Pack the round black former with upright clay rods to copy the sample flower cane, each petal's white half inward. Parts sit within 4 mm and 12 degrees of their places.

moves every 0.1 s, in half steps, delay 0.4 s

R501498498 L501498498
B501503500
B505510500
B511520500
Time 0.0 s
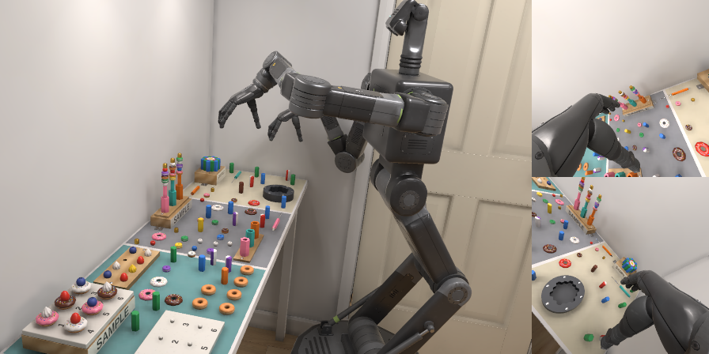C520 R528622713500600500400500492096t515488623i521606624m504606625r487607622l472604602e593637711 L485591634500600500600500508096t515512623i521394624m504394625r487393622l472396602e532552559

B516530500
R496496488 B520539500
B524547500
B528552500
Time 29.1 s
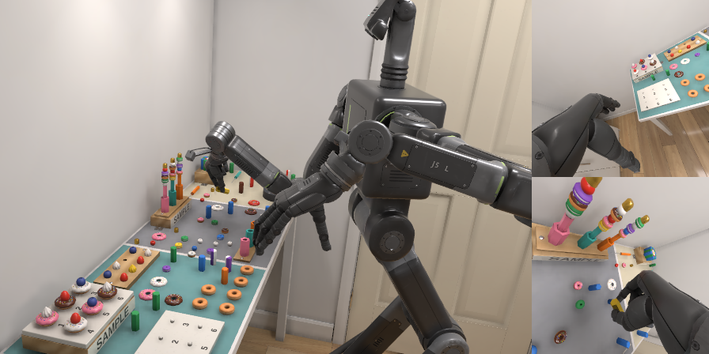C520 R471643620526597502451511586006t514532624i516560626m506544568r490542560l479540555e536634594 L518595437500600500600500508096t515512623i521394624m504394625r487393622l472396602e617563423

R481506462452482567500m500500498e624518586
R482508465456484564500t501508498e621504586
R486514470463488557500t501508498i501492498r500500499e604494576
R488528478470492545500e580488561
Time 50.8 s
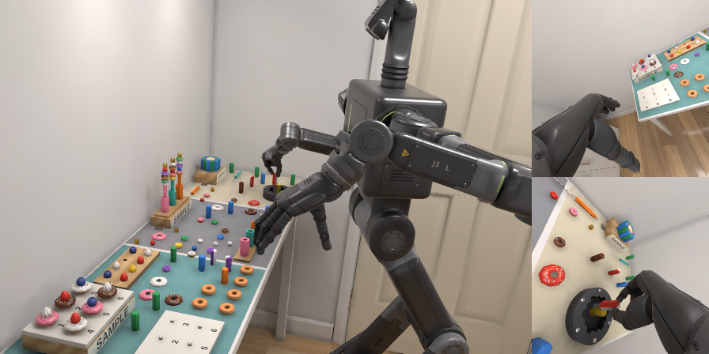C520 R519650684527591531426499568004t515534624i516560625m507545563r490542556l478541551e602616661 L519595437500600500600500508096t515512623i521394624m504394625r487393622l472396602e617562422

R498524499
R499518502
R502514504
R502510504
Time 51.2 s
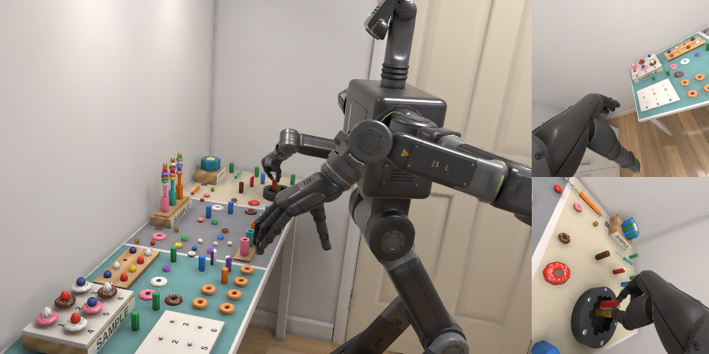C520 R519655684527591531426499568004t515534624i516560625m507545563r490542556l478541551e602617659 L518595437500600500600500508096t515512623i521394624m504394625r487393622l472396602e617562422

R501506503e505494503
hold
hold
hold
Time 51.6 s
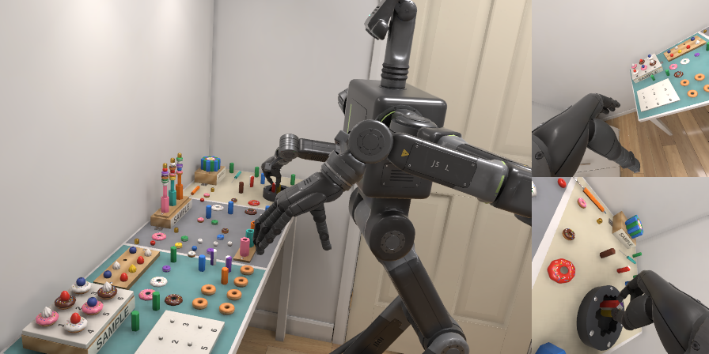C520 R519659684527591531426499568004t515534624i516560625m507545563r490542556l478541551e603618658 L518595437500600500600500508096t515512623i521394624m504394625r487393622l472396602e617562422

Rt500504499i500496499
Rt500499500i500499500
Ri500501500
Rt500499500i500502500
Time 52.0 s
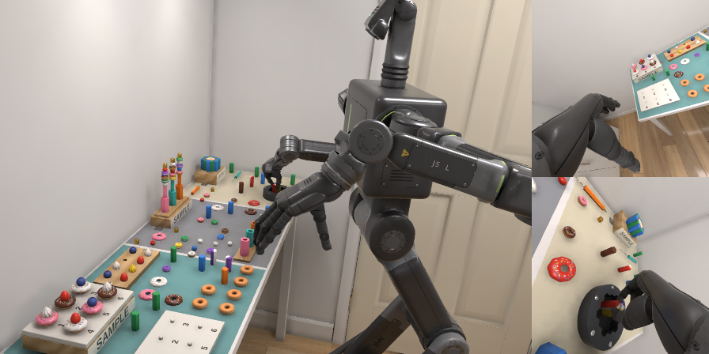C520 R520660684527591531426498568004t515534624i516560625m507545563r490542556l478541551e603617658 L518595437500600500600500508096t515512623i521394624m504394625r487393622l472396602e617562422

Rt500498500i500502500
Rt500497500i500503500
Ri500502500r500500501
Rm500501503r500498503l500499504
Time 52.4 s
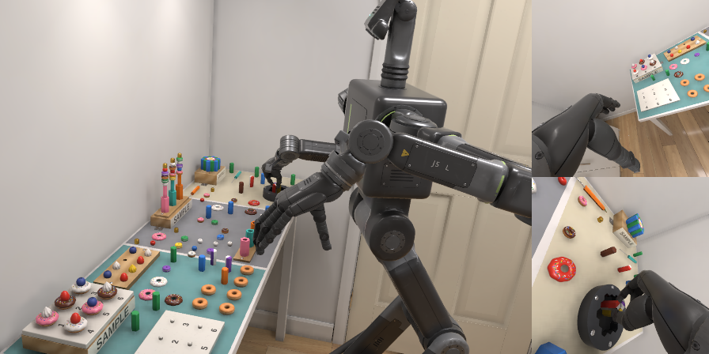C520 R520660684527591531426498568006t515532624i515561625m507545563r490542556l478541551e603617658 L518595437500600500600500508096t515512623i521394624m504394625r487393622l472396602e617562422

R497494501t500499500m500499507r500498506l500499503
R497482501m500499504r500499504l500498506
R497466498m499499506r500500503
R497450493498496499500m499499505r500500502l501499504
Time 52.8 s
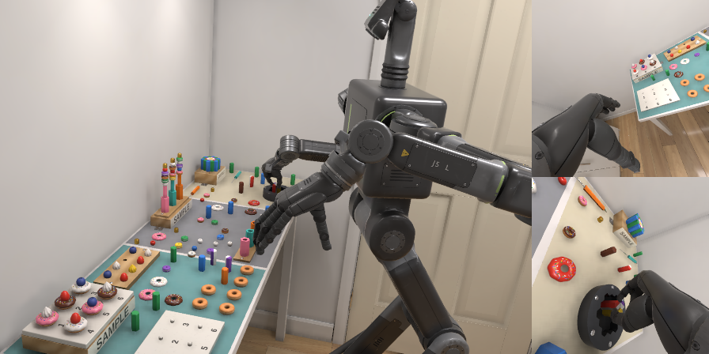C520 R520660684527591531426499568011t515529624i516564625m507545564r490542557l478541552e603617658 L518595437500600500600500508096t515512623i521394624m504394625r487393622l472396602e617562422

R493450481495488497500r500500502
R485466460491476495500m500500502r500500502
R474484435486462492500m500500502r500500502l500500501
R466494411479448489500r500500502e482480529
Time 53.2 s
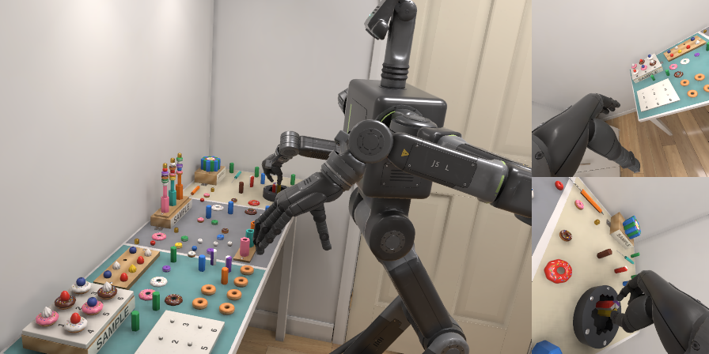C520 R519655684526591531426499567010t515529624i516565625m506544570r490540562l478539558e603616659 L518595437500600500600500508096t515512623i521394624m504394625r487393622l472396602e617562422

R458498392475436487500r500500502e471476536
R457500382473430486500
R455500378475428487500
R456500377474426489500
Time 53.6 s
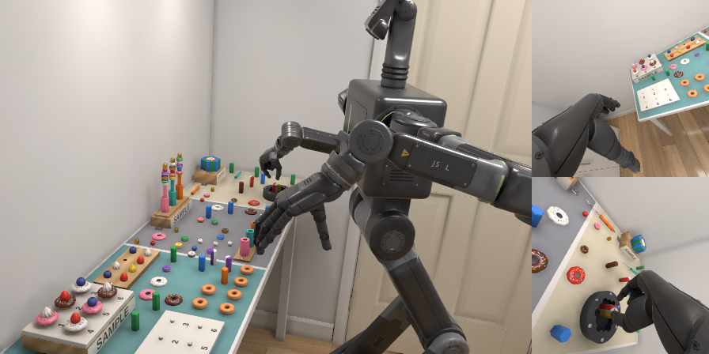C520 R516649674524592529414507550010t515529624i516565625m506543574r490540565l479539559e602614662 L519595437500600500600500508096t515512623i521394624m504394625r487393622l472396602e617562422

R454498376475424491500
R454498376475424491500
R453500377476424493500
R453500377478424494500e397524484
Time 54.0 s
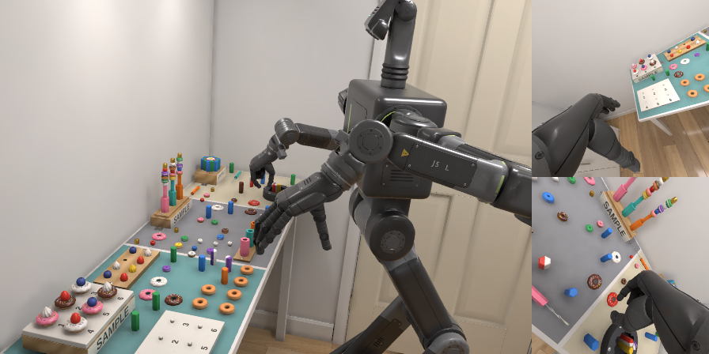C520 R507649649520595524402521500010t515529624i516565625m506543574r490540566l478539560e592610670 L518595437500600500600500508096t515512623i521394624m504394625r487393622l472396602e617563422

R454500376478424494500e395542461
R454498376479424496500e395546442
R454498373480422497500e391544428
R453498375482422498500e389538417
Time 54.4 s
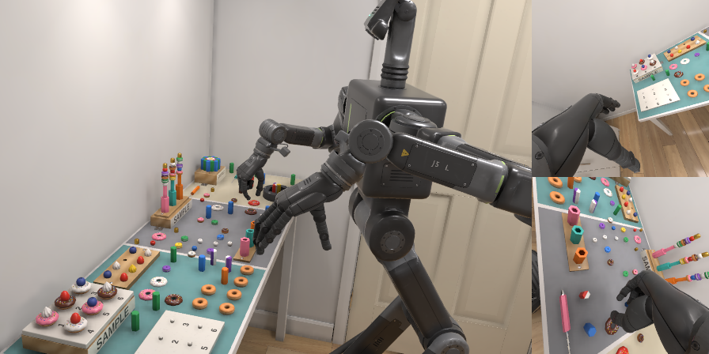C520 R498649623515597518419522445010t515529624i516565625m506543574r490540566l478539560e573608674 L518595437500600500600500508096t515512623i521394624m504394625r487393622l472396602e617563422

R454500376482422498500e390528408
R455498378484422499500e393516399
R455498378485422502500
R455498378486424503500
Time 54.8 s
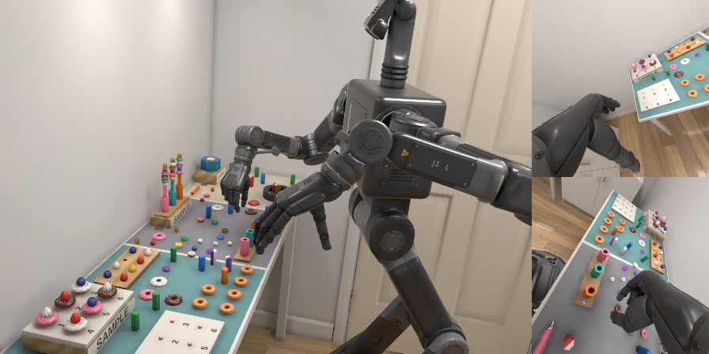C520 R489649596510599512462515409010t515529624i516565625m506543574r490540566l478539560e551617663 L518595437500600500600500508096t515512623i521394624m504394625r487393622l472396602e617562423

R461502389490430505500
R468508407491440506500
R476516431492454505500
R484518457495470504500
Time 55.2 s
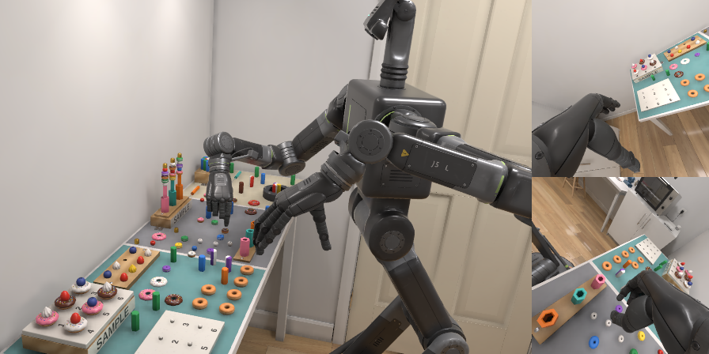C520 R480649570505600505518504402010t515529624i516565625m506543574r490540566l478539560e528620642 L518595437500600500600500508096t515512623i521394624m504394625r487393622l472396602e617563423

R490516478496484502500
hold
R499502502500500500500
hold
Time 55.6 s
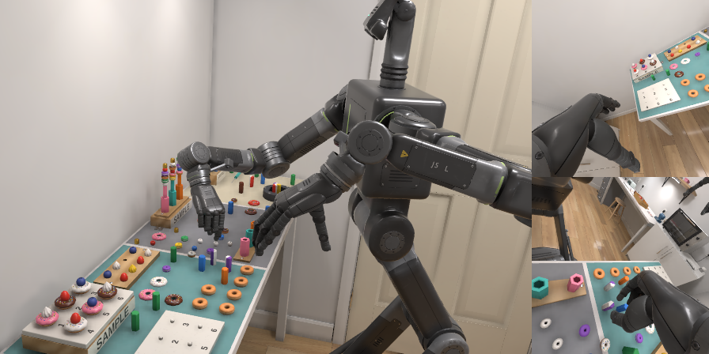C520 R473652551501600501555500416010t515529624i516565625m506543574r490540566l478539560e513616621 L518595437500600500600500508096t515512623i521394624m504394625r487393622l472396602e617563423

hold
hold
hold
R501498503
R502498504
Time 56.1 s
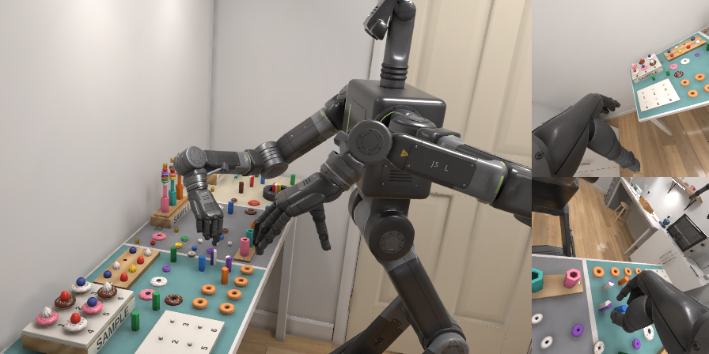C520 R472653550500600500559500419010t515529624i516565625m506543574r490540566l478539560e511615617 L518595437500600500600500508096t515512623i521394624m504394625r487393622l472396602e617563423

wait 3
R502500501t500497500i499503500
R506502499
R510510499
R510520499
R506532501i500501500
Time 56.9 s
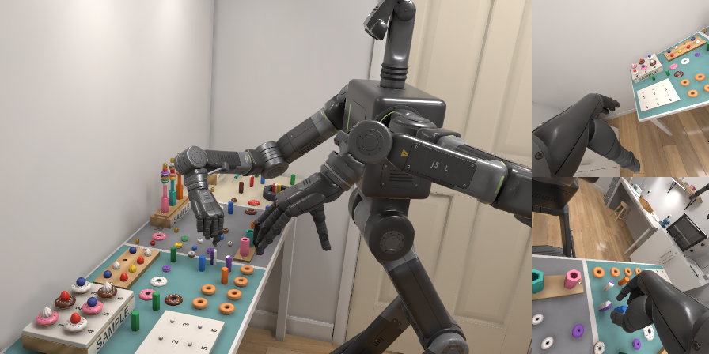C520 R473653550500600500558500419010t515529624i516565625m506543574r490540566l478539560e511615618 L518595437500600500600500508096t515512623i521394624m504394625r487393622l472396602e617563423

R502540501
R501534503
R499524502
hold
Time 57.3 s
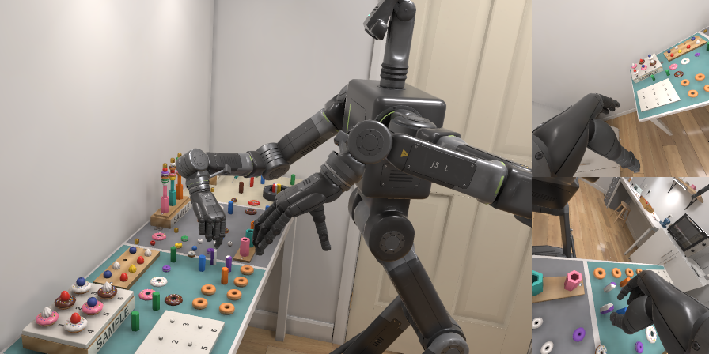C520 R474655549500600500558500419014t515526624i515567626m506543575r490540566l478539560e512617618 L518595437500600500600500508096t515512623i521394624m504394625r487393622l472396602e617563423

hold
hold
Rt500503500i500497500
Rt500505500i500495500
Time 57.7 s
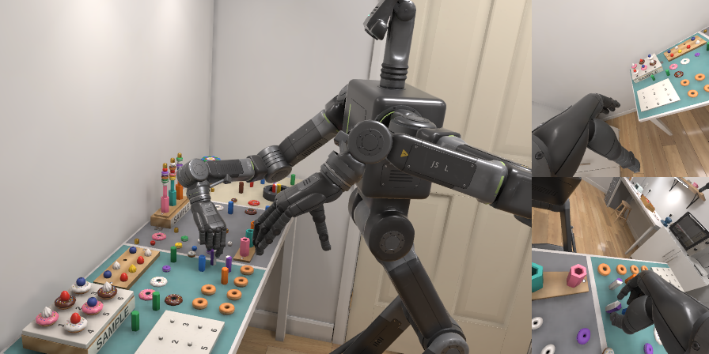C520 R475662549500600500558500419015t515526624i515568626m506543575r490540566l478539560e514618617 L518595437500600500600500508096t515512623i521394624m504394625r487393622l472396602e617563423

Ri500495500
Rt500504500i500494500
Rt500504500i500494500
Rt500504500i500494500
Rt500501500i500497499
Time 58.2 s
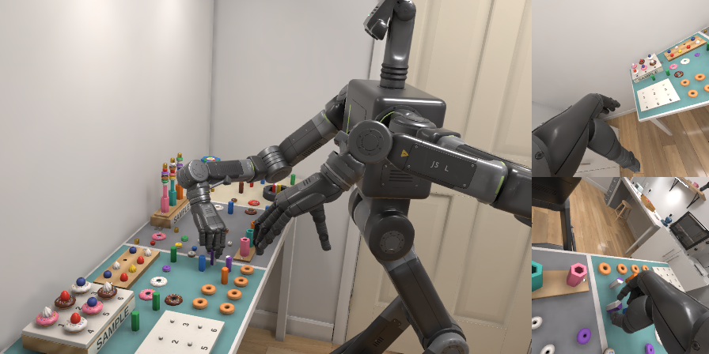C520 R475663549500600500558500419011t515528624i515566626m506543575r490540566l478539560e514618617 L518595437500600500600500508096t515512623i521394624m504394625r487393622l472396602e617563423

Rt501505499i501494498m500500498r500500499l500500499
Rt501509497i501491496m500500497r500500497l501500497
R499498502i501492497m500500497
R499494502t501510497i501491497m500500497r500500497l501501497
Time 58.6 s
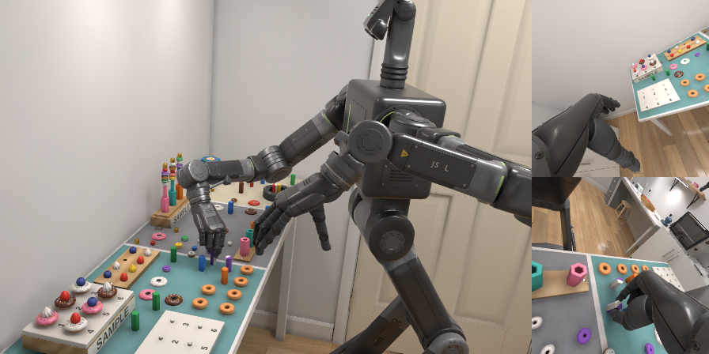C520 R475663549500600500558500419005t515532625i515560626m506543575r490540566l478539560e514618617 L518595437500600500600500508096t515512623i521394624m504394625r487393622l472396602e617563423

R500488500m500500497r500500497l501501497
R502484501m500500497r500500497
R501478503m500500497r500500497l500500498
R500468504
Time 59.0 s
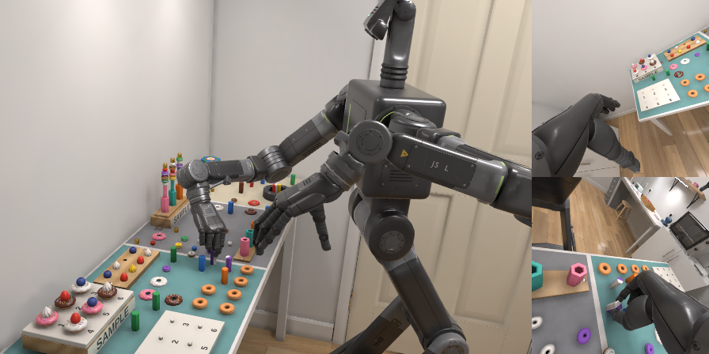C520 R474663549500600500558500419004t515532624i516559625m506543572r490540564l479539557e514618617 L518595437500600500600500508096t515512623i521394624m504394625r487393622l472396602e617563423

R500456504500502500500m500500497r500501497l500500498
R503446511500506500500
R510438530500518500500m500500497l500501498
R519436554500532500500m500500497r499501498
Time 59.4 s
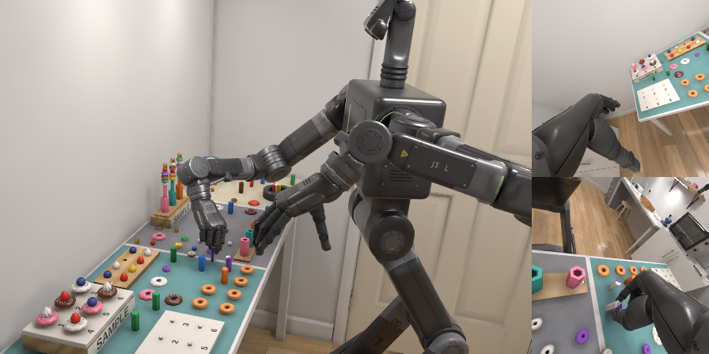C520 R475660549500600500558500419004t515532624i516559625m506544569r490540560l479540554e514618618 L518595437500600500600500508096t515512623i521394624m504394625r487393622l472396602e617563423

R531454583500548500500
R541476605498562499500
R548490621498572499500m500501499r500502499l500501499
R547496625499576497500
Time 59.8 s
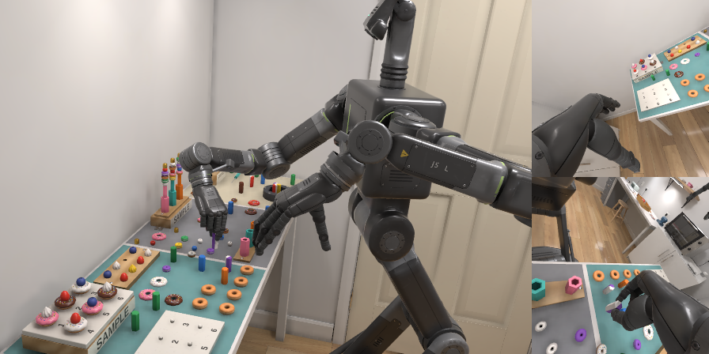C520 R475649552500600500554500416004t515532624i516559625m506544566r490541558l479540552e513616622 L518595437500600500600500508096t515512623i521394624m504394625r487393622l472396602e617563423

R550500629501578498500e638492616
R549500626500578500500e645476604
R545500617500572500500e638458592
R541502605501564498500e625438579
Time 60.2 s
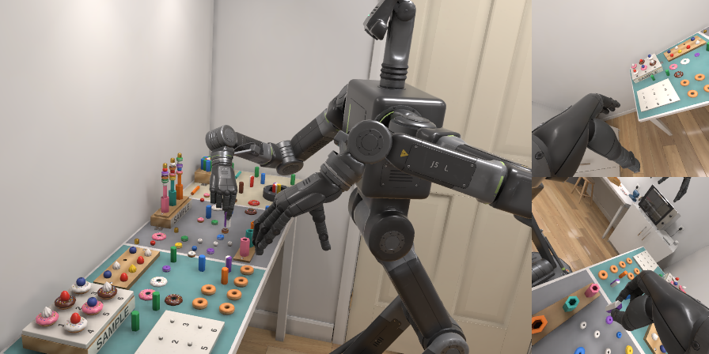C520 R483642572499600500514500401004t515532624i516559625m506544563r490542556l478541551e529620645 L518595437500600500600500508096t515512623i521394624m504394625r487393622l472396602e617563423

R536502598501560498500e622454547
R535500599501560498500e630500498
R538502603499564497500e636524466
R541504612501570498500e636518455
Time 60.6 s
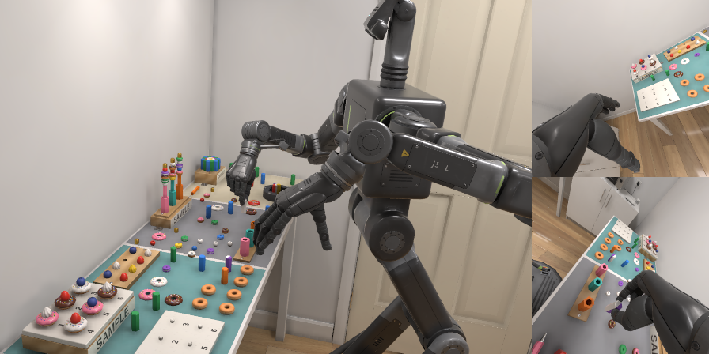C520 R494642598499600499459499409004t515532624i516559625m506545563r490543556l478542550e559615668 L519595437500600500600500508096t515512623i521394624m504394625r487393622l472396602e617563423

R547504623501574498500e631510444
R550504632501578498500
R550504632502580497500
R550504629500580496500
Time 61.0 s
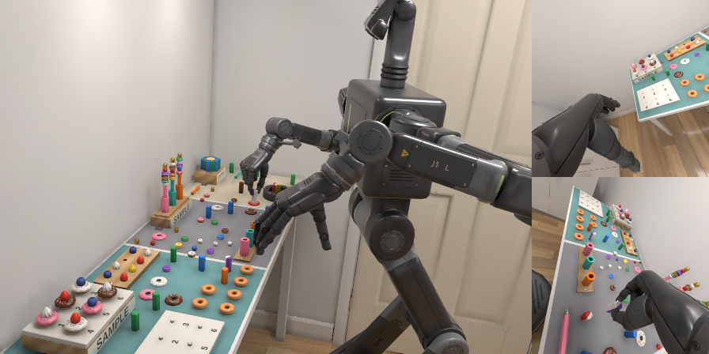C520 R502642619499600499424499435004t515532624i516559625m506545563r490543556l478542550e586612670 L518595437500600500600500508096t515512623i521394624m504394625r487393622l472396602e617563423

R550504629499580497500
R550506629499580497500
R549508626499578497500
R544516612501568498500
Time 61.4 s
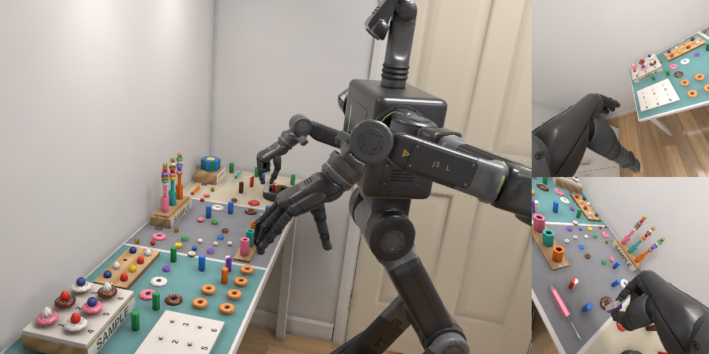C520 R512641645499600500401499485004t515532624i516559625m506545563r490543556l478542550e610613658 L519595437500600500600500508096t515512623i521394624m504394625r487393622l472396602e617563422

R536528590499556497500
R524532564499542497500
R515528540499526497500
R506518518499512497500
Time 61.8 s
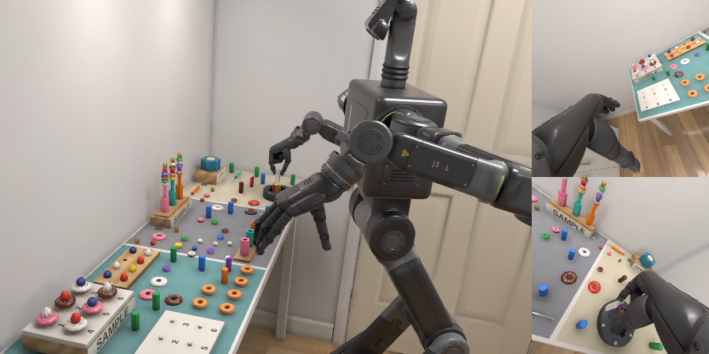C520 R522641672499600499409499540004t515532624i516559625m506545563r490543556l478542550e617616648 L518595437500600500600500508096t515512623i521394624m504394625r487393622l472396602e617563422

R501508506500504500500
hold
hold
hold
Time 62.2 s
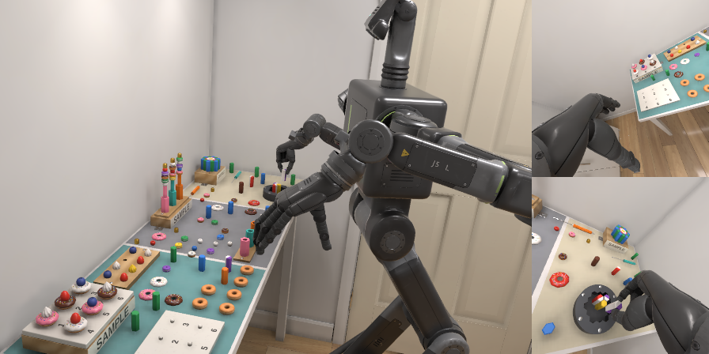C520 R528646687500600500425500566004t515532624i516559625m506545563r490543556l478542550e616620644 L518595437500600500600500508096t515512623i521394624m504394625r487393622l472396602e617563422

hold
R496502500
hold
R496500500
hold
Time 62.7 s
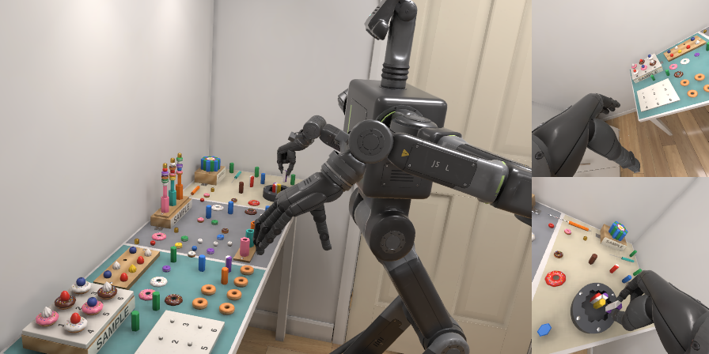C520 R528647687499600500426500568004t515532624i516559625m506545563r490543556l478542550e616621643 L518595437500600500600500508096t515512623i521394624m504394625r487393622l472396602e617563422

hold
hold
R499506502497504498500
R498514503496508495500
R498518503
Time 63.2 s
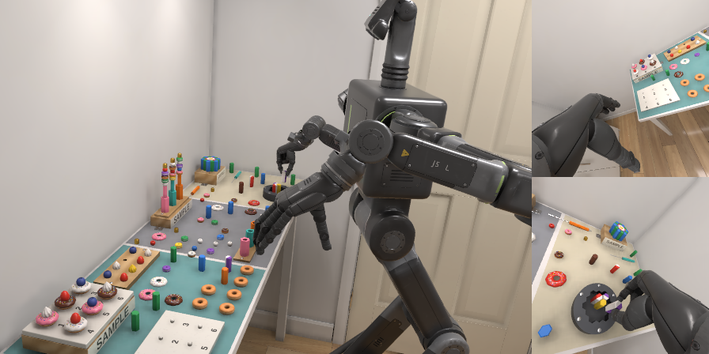C520 R528648687499600500426500568004t515532624i516559625m506545563r490543556l478542550e616621643 L518595437500600500600500508096t515512623i521394624m504394625r487393622l472396602e617563422

R497518501
R497520501
R497524501
R500528500
R498528499
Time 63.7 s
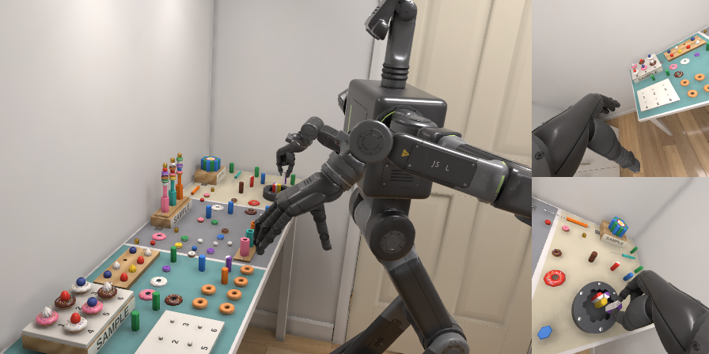C520 R528650687502600498429503570004t515532624i516559625m506545563r490543556l478542550e614622643 L518595437500600500600500508096t515512623i521394624m504394625r487393622l472396602e617563422

R497526501
R497524501
R497520501
R497514501
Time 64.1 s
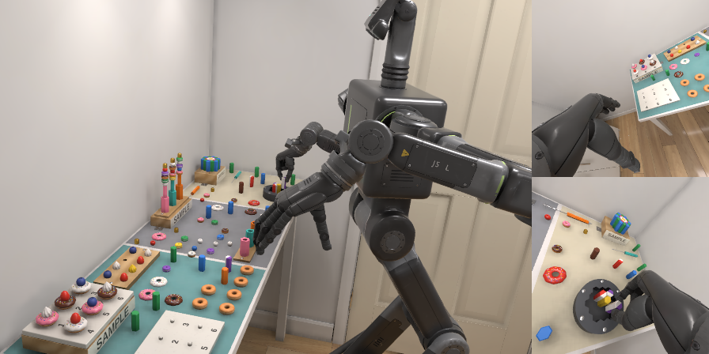C520 R528655687501600498429503570004t515532624i516559625m506545563r490543556l478542550e614623641 L518595437500600500600500508096t515512623i521394624m504394625r487393622l472396602e617563422

R497510501
R497506501
Ri501492498
R497502501
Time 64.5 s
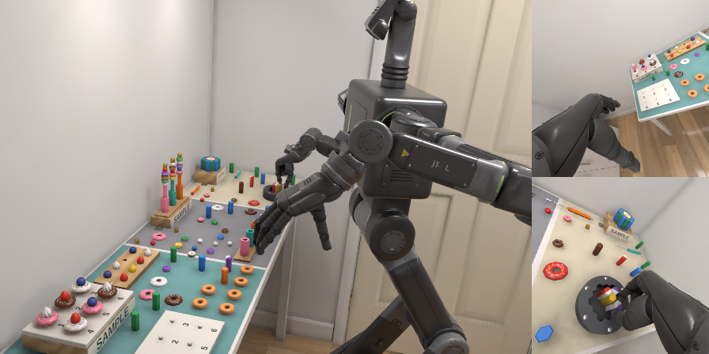C520 R528660687501600498429502570004t515532624i516559625m506545563r490543556l478542550e614624639 L518595437500600500600500508096t515512623i521394624m504394625r487393622l472396602e617563422

hold
hold
Rt501505499i501496499
Rt501500500i500500499
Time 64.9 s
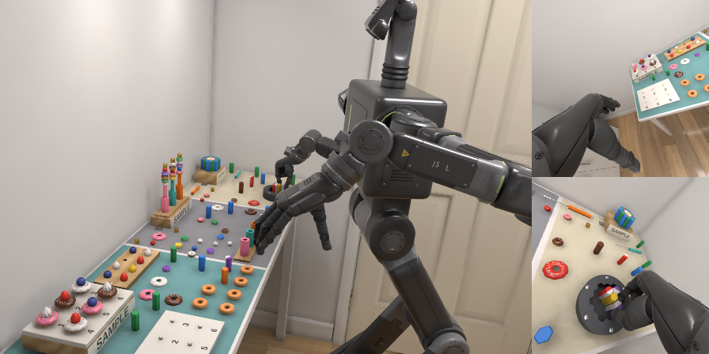C520 R528661687501600498429502570004t515532624i516559625m506545563r490543556l478542550e614624638 L519595437500600500600500508096t515512623i521394624m504394625r487393622l472396602e617563422

Rt500499500i500501500
Rt500498500i500502500
Rt500498500i500502500
Rt500497500i499503500
Ri499504500m500500501r500499501l500500501
Rt500499500m500499505r500498504l500499503
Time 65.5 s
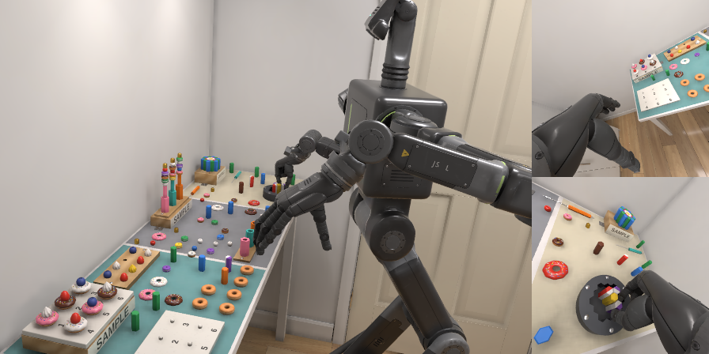C520 R528661687501600498429502570006t515531624i516560625m506545563r490543556l478542550e614624638 L518595437500600500600500508096t515512623i521394624m504394625r487393622l472396602e617563422

Rm500499504l501497504
Rm500499507r500498506l500499504
R497492501r500500504l500499502
R497480501m500501504r500500504l500500502
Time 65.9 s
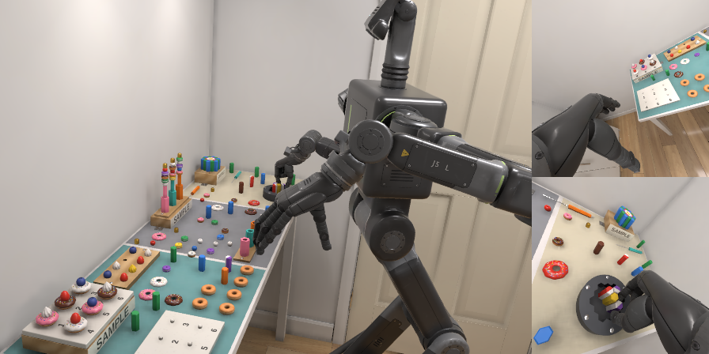C520 R528662687501600498429502570011t515528624i515564626m506545563r490543556l478542551e614624638 L518595437500600500600500508096t515512623i521394624m504394625r487393622l472396602e617563422

R497464498m500500502r500500502
R497448493498498499500m500500502r500500502l501500502
R492446479500490500500m500500502r500500502
R486460458500480500500m500500502l500500502
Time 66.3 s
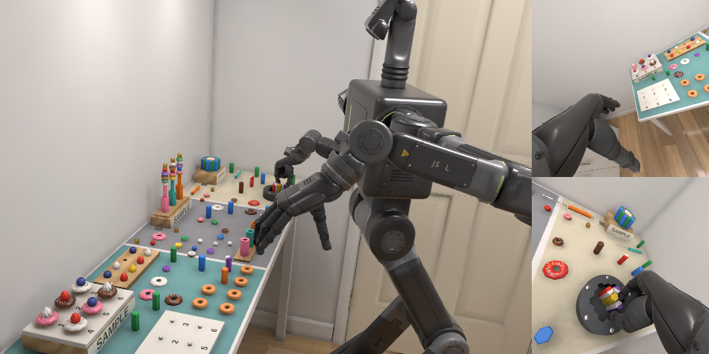C520 R528661687501600498429502570011t515528624i515565626m507543571r490541562l478540555e614624639 L518595437500600500600500508096t515512623i521394624m504394625r487393622l472396602e617563422

R478480430500468500500r500499501l500500502
R468492403499458502500
R462498383499448502500
R459500372499444502500
